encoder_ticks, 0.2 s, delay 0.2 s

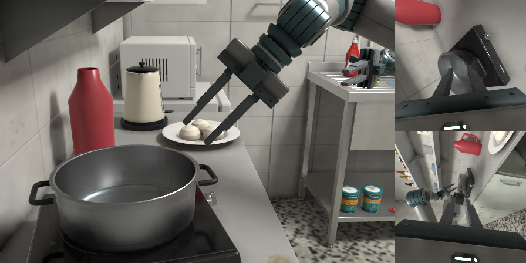R joints 59 53 -54 121 -54 34 -134, 538 -46 1082, 10 99 -10, -1 -10 -99, 28. L joints 111 -11 91 118 111 70 5, 543 625 1071, 51 42 -75, -66 -36 -66, 43. Torso joints 625. Camera 95 1126 1287, 64 -70 -31, -74 -67 1
2722,2648,1435,3420,1433,2431,521,28,3312,1918,3078,3396,3306,2844,2110,43,625

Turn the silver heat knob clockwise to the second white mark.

2722,2648,1435,3420,1432,2430,521,28,3240,1798,3046,3478,3344,2790,1990,39,625
